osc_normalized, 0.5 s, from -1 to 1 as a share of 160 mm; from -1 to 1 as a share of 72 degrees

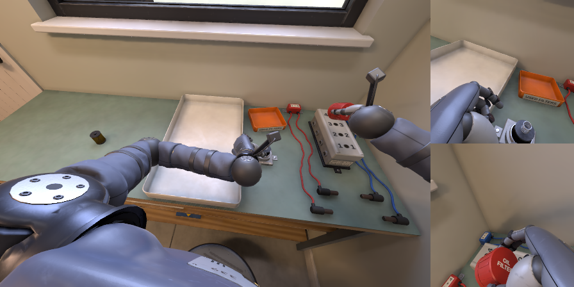R 696 -174 222, 69 38 -61, 48 -88 0, 50, tips 15 14 124, 24 78 126, 6 79 126, -10 43 56, -22 42 51. L 509 56 112, 62 -39 -68, -54 -84 0, 39, tips 15 -9 124, 15 -84 125, 6 -43 74, -10 -40 67, -22 -39 60. Base. Head 26 51. Camera 119 33 578, 56 28 -78, 44 -90 0

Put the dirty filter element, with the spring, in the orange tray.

[0.005, 0.006, 0.005, 0.000, 0.000, 0.000, 0.27, 0.000, 0.000, 0.000, 0.000, 0.000, 0.000, 0.000, 0.000, 0.000, 0.000, 0.000, 0.000, 0.000, 0.000, 0.000, 0.000, 0.000, 0.000, 0.000, 0.000, 0.000, 0.18, 0.000, 0.000, 0.000, 0.000, 0.000, 0.000, 0.000, 0.000, 0.000, 0.000, 0.000, 0.000, 0.000, 0.000, 0.000, 0.000, 0.000, 0.000, 0.000, 0.000]
